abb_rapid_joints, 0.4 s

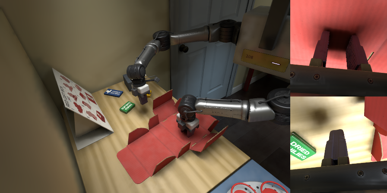R joints 83 50 -90 77 97 -78 31, 608 -349 94, 2 20 -98, 9 98 20, 0. L joints 78 -2 -95 62 83 -82 60, 559 -92 15, -4 0 -100, 9 100 0, 32. Torso joints 398. Base. Camera 1030 242 694, -47 -63 -62, -75 65 -10
T_ROB_R: MoveAbsJ [83.5,50.3,-89.8,77.4,96.8,-78.2,31.1], vmax, fine, tool0;
T_ROB_R: g_MoveTo 0.0;
T_ROB_L: MoveAbsJ [77.8,-2.4,-94.5,61.8,83.3,-82.0,60.0], vmax, fine, tool0;
T_ROB_L: g_MoveTo 31.7;
Set_torso [397.8];
Set_base [0.0,0.0,0.0];

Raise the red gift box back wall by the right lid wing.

T_ROB_R: MoveAbsJ [85.2,33.8,-91.4,62.2,90.1,-80.2,33.8], vmax, fine, tool0;
T_ROB_R: g_MoveTo 32.0;
T_ROB_L: MoveAbsJ [76.7,-2.6,-94.9,61.2,83.6,-81.9,59.4], vmax, fine, tool0;
T_ROB_L: g_MoveTo 32.0;
Set_torso [396.9];
Set_base [-0.1,0.0,0.0];
